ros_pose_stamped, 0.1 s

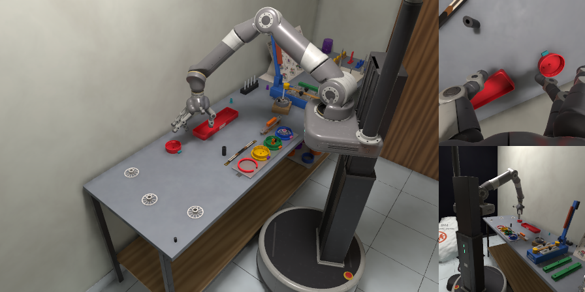R 663 -113 930, 1 1 -100, 91 42 1, 100, tips 0 -63 176, 30 125 157, 0 60 178, -30 122 159. Base. Camera 299 1282 1949, 14 -77 -62, -98 -18 0
pose: {position: {x: 0.6627, y: -0.1130, z: 0.9303}, orientation: {x: 0.538, y: 0.843, z: 0.007, w: 0.001}}
gripper: {position: 0.0995}
thumb: {thumb_x: 0.0000, thumb_y: -0.0628, thumb_z: 0.1762}
index: {index_x: 0.0303, index_y: 0.1246, index_z: 0.1568}
middle: {middle_x: 0.0000, middle_y: 0.0600, middle_z: 0.1779}
ring: {ring_x: -0.0303, ring_y: 0.1220, ring_z: 0.1594}
base: {forward: 0.0000, left: 0.0000, turn_left: 0.000}

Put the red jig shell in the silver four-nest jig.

pose: {position: {x: 0.7075, y: -0.0936, z: 0.9297}, orientation: {x: 0.513, y: 0.858, z: 0.007, w: 0.006}}
gripper: {position: 0.1002}
thumb: {thumb_x: 0.0000, thumb_y: -0.0632, thumb_z: 0.1761}
index: {index_x: 0.0303, index_y: 0.1255, index_z: 0.1564}
middle: {middle_x: 0.0000, middle_y: 0.0604, middle_z: 0.1779}
ring: {ring_x: -0.0303, ring_y: 0.1256, ring_z: 0.1559}
base: {forward: -0.0002, left: 0.0000, turn_left: 0.000}
